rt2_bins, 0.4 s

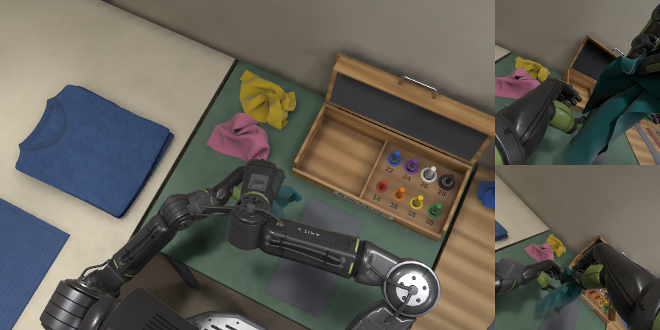R 436 43 1143, 17 4 -98, 95 26 18, 0, tips 16 47 122, 19 59 126, 5 55 126, -13 49 122, -28 50 109. L 473 32 1003, 25 -90 -36, -96 -27 1, 32, tips 15 -23 125, 21 -71 125, 4 -71 126, -13 -72 122, -27 -74 109. Base. Camera 84 -174 2371, 29 19 -94, 45 -89 -4

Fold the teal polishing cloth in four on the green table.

0 128 128 128 128 128 128 255 128 128 128 128 128 128 128 128 128 128 128 128 128 128 128 130 118 123 128 128 129 168 128 128 128 128 128 128 128 128 128 128 128 128 128 128 128 128 128 128
